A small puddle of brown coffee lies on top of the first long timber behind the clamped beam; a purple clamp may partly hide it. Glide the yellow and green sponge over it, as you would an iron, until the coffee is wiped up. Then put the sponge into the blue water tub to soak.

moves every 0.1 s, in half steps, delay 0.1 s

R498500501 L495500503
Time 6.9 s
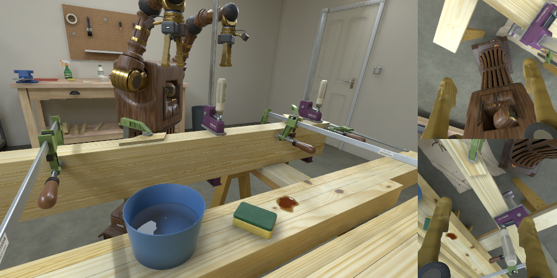C519 R470504447499600501530500595100e430445514 L520502515500600500470500405100e472452578

hold
R501502496500504500500
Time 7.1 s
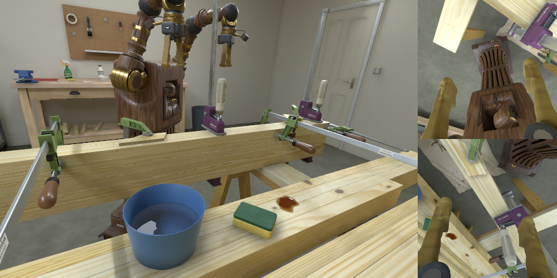C519 R470504447499600501530500595100e430445514 L520502515500600500470500405100e472452578

R505508489498508500500e531502466
R513516480498514500500e533502456
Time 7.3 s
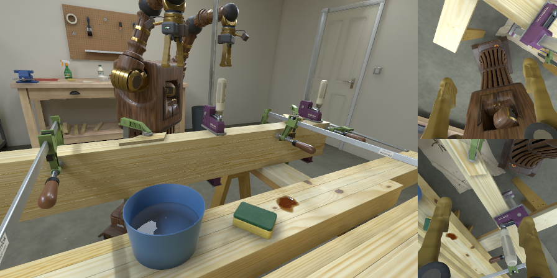C519 R470504446499600501531500595100e430445514 L520502515500600500470500405100e472452578

R521524472497522497500e533502446
R531532464497528497500e538502437
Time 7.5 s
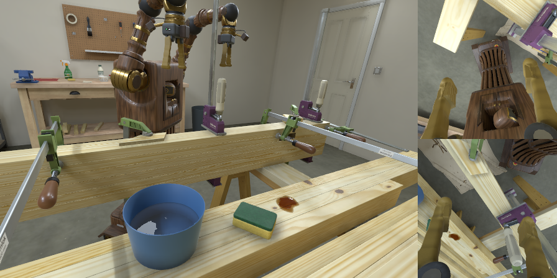C519 R472506444499600500537500593100e431444511 L520502515500600500470500405100e472452578

R539540458495536495500e540504425
R547548451496542493500e543506416
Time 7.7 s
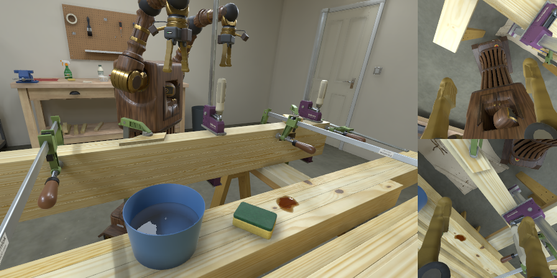C519 R475509441500600499545501589100e431444507 L520502515500600500470500405100e472452578

R554556445496550489500e545510408
R563564441497556485500e547514398
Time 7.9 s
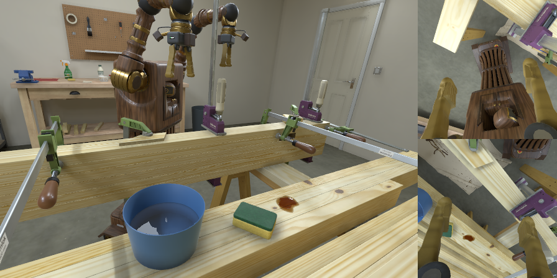C519 R478512437501600498554501584100e432444504 L520502515500600500470500405100e472452578

R570570439498562481500e549520390
R578578438501568478500e548526384
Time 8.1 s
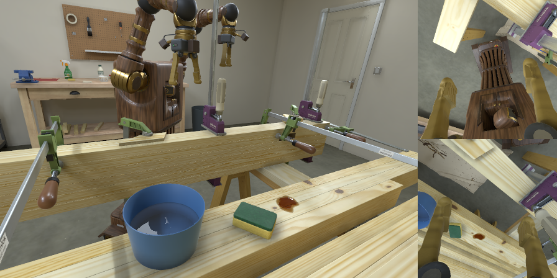C519 R485519431506600497570498572100e434444493 L520502515500600500470500405100e472452578

R583580437503574472500e545534379
R587584438507580469500e544544375
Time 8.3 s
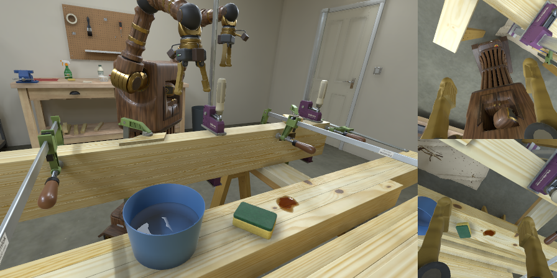C519 R491524427510599496579495561100e435445489 L520502515500600500470500405100e472452578

R591584437511586463500e542552374
R591582437518590461500e539562371
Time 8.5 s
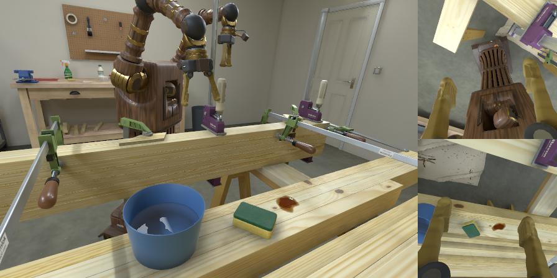C519 R500533421519598495592484535100e437448475 L520502515500600500470500405100e472452578

R591578437523596456500e534568374
R585574436528600453500e530576375
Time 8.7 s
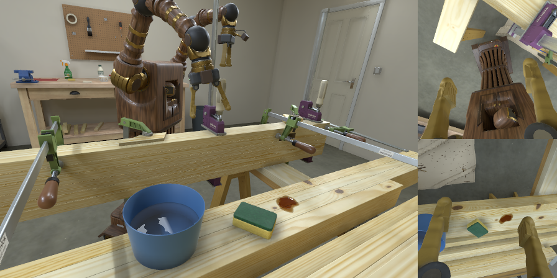C519 R508540415528596494596472509100e438452466 L520502515500600500470500405100e472452578

R580568433532602450500e524582380
R573560427537602449500e519588387
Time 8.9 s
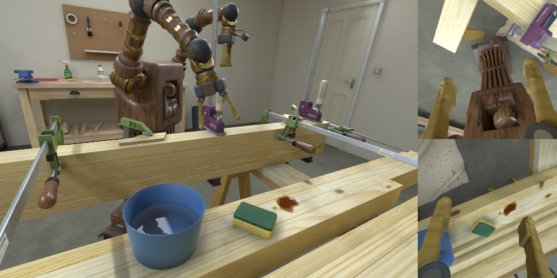C519 R515546410539592493590461479100e438456456 L520502515500600500470500405100e472452578

R564552423542602446500e515592395
R552546418546602445500e511594402
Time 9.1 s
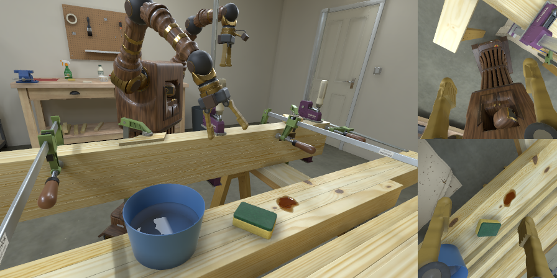C519 R520550406546588491578454458100e437459452 L520502515500600500470500405100e472452578

R539538413546600445500e505594411
R526532409548596446500e501594418
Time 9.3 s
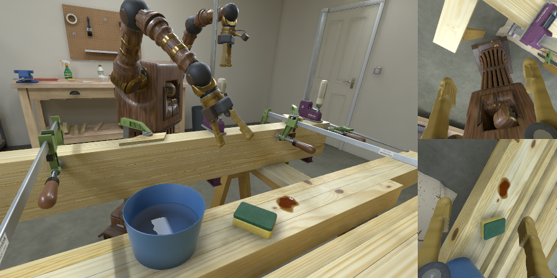C519 R524554399556582487555452432100e436465444 L520502515500600500470500405100e472452578

R514526407546590445500e499592428
R501520408545584447500e498588438
